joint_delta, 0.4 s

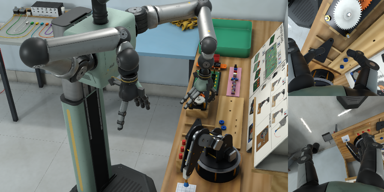R joints 159 51 -131 125 -83 40 61, 398 -294 397, 1 -1 -100, 0 100 -1, 126, tips 0 -75 145, 23 74 147, 0 74 147, -23 74 147. L joints 92 58 -106 121 -75 -5 24, 420 270 101, -2 -4 -100, 61 79 -4, 56, tips 0 37 134, 23 -102 130, 0 -37 137, -23 -102 129. Torso joints 737. Camera 1135 -1300 1353, -46 68 -57, 84 54 -4

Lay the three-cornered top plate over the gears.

R500503500504502498503500i500500500m500500500 L460326469426547458329526t500514510i500499499m500488509r500499500 T502
